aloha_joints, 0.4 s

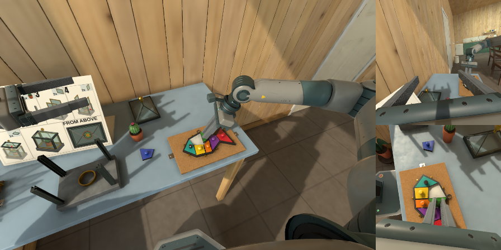R joints 75 57 -88 120 -98 63 -12, 532 -197 51, 11 37 -92, 96 -26 1, 15. L joints 27 54 -9 120 -73 48 -32, 587 214 312, 46 -88 -14, -89 -46 -1, 128. Torso joints 636. Camera 131 -18 598, 64 -16 -75, -24 -97 0
[0.463, 0.945, -0.163, 2.094, -1.274, 0.840, -0.556, 1.00, 1.317, 0.990, -1.537, 2.097, -1.706, 1.094, -0.216, 0.11, 0.636]

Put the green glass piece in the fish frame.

[0.463, 0.945, -0.163, 2.094, -1.274, 0.840, -0.556, 1.00, 1.303, 0.991, -1.541, 2.092, -1.719, 1.083, -0.220, 0.00, 0.636]
